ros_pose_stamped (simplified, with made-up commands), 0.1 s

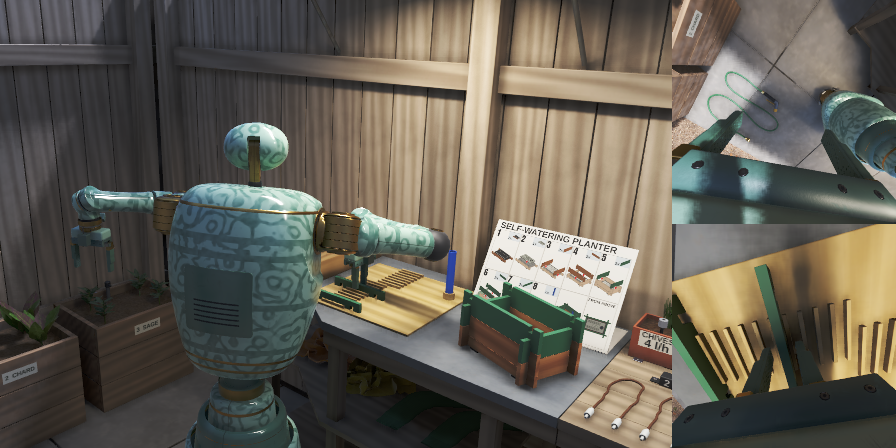R 458 -213 40, 0 -1 -100, 91 -41 0, 32. L 175 574 100, 0 0 -100, 0 -100 0, 110. Base. Camera -1385 -631 813, 92 25 -29, 27 -96 3
right_pose: {position: {x: 0.4578, y: -0.2131, z: 0.0403}, orientation: {x: 0.839, y: 0.545, z: -0.005, w: 0.004}}
right_gripper: {position: 0.0322}
left_pose: {position: {x: 0.1745, y: 0.5741, z: 0.1004}, orientation: {x: 1.000, y: 0.000, z: -0.001, w: 0.000}}
left_gripper: {position: 0.1100}
base: {forward: 0.0000, left: 0.0000, turn_left: 0.000}

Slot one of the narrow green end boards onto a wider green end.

right_pose: {position: {x: 0.4583, y: -0.2130, z: 0.0358}, orientation: {x: 0.839, y: 0.544, z: -0.005, w: 0.004}}
